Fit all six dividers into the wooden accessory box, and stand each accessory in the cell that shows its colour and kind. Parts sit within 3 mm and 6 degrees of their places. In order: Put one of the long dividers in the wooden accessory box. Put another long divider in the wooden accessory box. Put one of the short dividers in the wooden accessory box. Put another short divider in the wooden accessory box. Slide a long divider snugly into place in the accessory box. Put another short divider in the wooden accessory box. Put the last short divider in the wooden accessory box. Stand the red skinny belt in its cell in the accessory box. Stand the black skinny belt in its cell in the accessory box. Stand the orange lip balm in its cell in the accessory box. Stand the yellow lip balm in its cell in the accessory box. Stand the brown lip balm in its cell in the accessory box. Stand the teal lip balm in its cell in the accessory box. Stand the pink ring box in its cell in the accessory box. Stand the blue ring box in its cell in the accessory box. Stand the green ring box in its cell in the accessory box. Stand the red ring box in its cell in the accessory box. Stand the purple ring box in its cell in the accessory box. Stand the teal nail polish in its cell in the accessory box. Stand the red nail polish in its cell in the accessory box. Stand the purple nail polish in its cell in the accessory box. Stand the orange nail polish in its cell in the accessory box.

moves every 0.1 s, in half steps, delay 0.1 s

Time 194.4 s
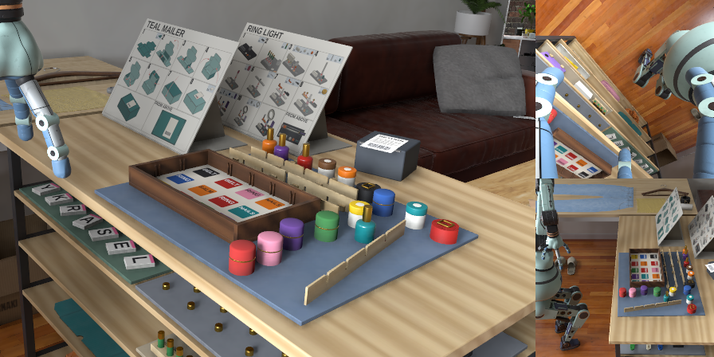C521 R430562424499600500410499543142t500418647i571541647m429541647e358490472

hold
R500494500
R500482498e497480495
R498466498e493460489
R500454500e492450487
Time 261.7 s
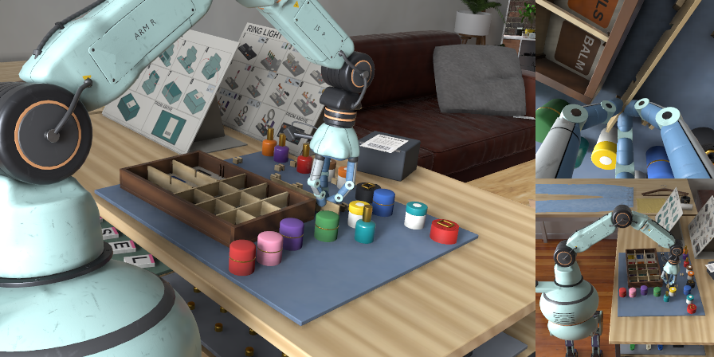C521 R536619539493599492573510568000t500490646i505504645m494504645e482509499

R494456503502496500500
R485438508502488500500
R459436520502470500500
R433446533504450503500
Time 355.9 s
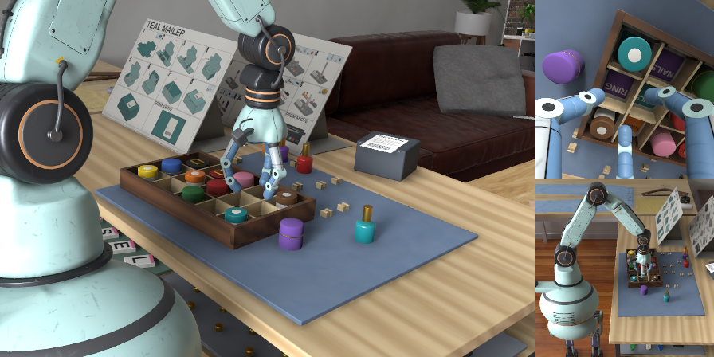C521 R504606517499600500439499579052t500466646i530517647m470517646e454480483

R559508438
R550508448
R538510459
R524510475
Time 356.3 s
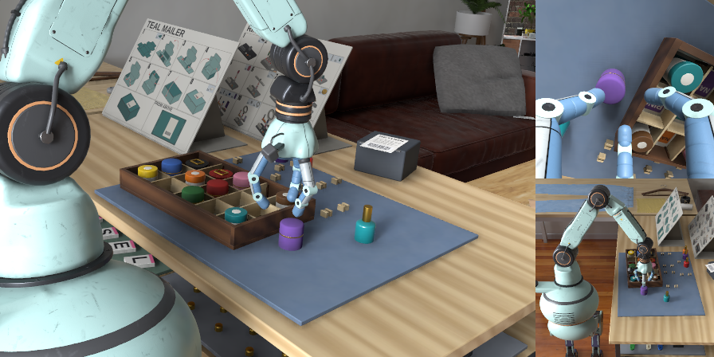C521 R516608505498600500439499579052t500466646i530517647m470517646e462481480

R512510488
R505506495
hold
hold
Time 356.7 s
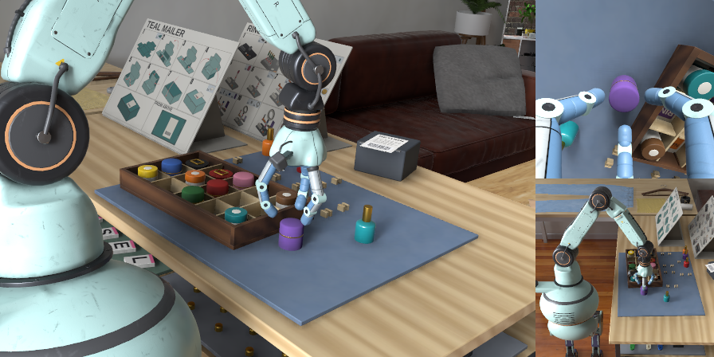C521 R518609502498600500439499579052t500466646i530517647m470517646e465482479

hold
R500512500500502498500
R500522498t500505500i496498500m505497500
R498522500t500510500m508495500
R500516500t500504500i496498500m504498500
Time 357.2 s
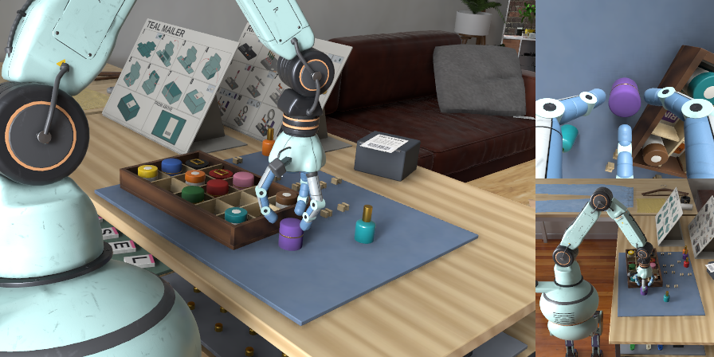C521 R518612502499600500440499580047t500468646i528516647m473516646e466482480

R500512500t500504500i496498500m504498500
Rt500503500i496498500m503498500
R500502500t500501500i498499500m500499500
Rt500505498i493496497m507496497
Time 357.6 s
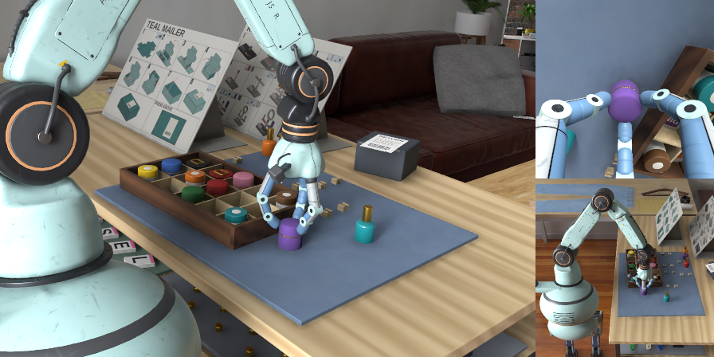C521 R518614502499600500440499580037t500474646i524514647m477513647e467484481

Rt500509496i488493494m513492494
Rt500510496i487492494m514492494
Rt500510496m514492494
Rt500510496
